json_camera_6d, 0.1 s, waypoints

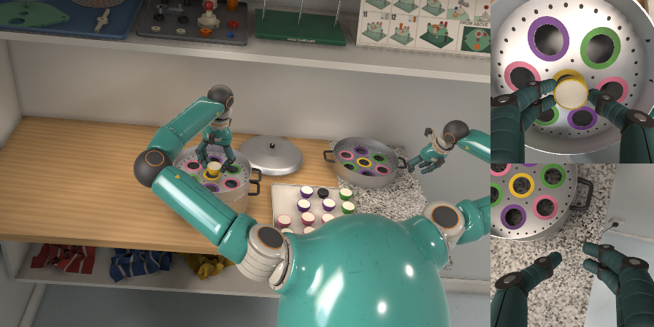R 575 16 1687, -18 46 87, 96 -9 25, 26, tips 0 -22 146, 12 21 147, -12 21 147. L -91 5 1523, -10 79 61, 90 33 -28, 37, tips 0 27 146, 12 -27 146, -12 -27 147. Base. Camera 1097, 10 -79 -61
{"right": {"position": [0.575, 0.016, 1.687], "rotation": [-0.198, -0.883, 0.425, 0.963, -0.094, 0.252], "gripper": 0.026, "thumb": [0.000, -0.022, 0.146], "index": [0.012, 0.021, 0.147], "middle": [-0.012, 0.021, 0.147]}, "left": {"position": [-0.091, 0.005, 1.523], "rotation": [0.424, -0.520, 0.742, 0.900, 0.332, -0.283], "gripper": 0.037, "thumb": [0.000, 0.027, 0.146], "index": [0.012, -0.027, 0.146], "middle": [-0.012, -0.027, 0.147]}, "base": [0.000, 0.000, 0.000]}

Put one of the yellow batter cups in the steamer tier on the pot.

{"right": {"position": [0.574, 0.016, 1.687], "rotation": [-0.197, -0.883, 0.426, 0.963, -0.094, 0.251], "gripper": 0.026, "thumb": [0.000, -0.022, 0.146], "index": [0.012, 0.021, 0.147], "middle": [-0.012, 0.021, 0.147]}, "left": {"position": [-0.094, 0.014, 1.530], "rotation": [0.425, -0.521, 0.740, 0.900, 0.331, -0.284], "gripper": 0.023, "thumb": [0.000, 0.021, 0.143], "index": [0.012, -0.022, 0.146], "middle": [-0.012, -0.022, 0.146]}, "base": [0.000, 0.000, -0.001]}
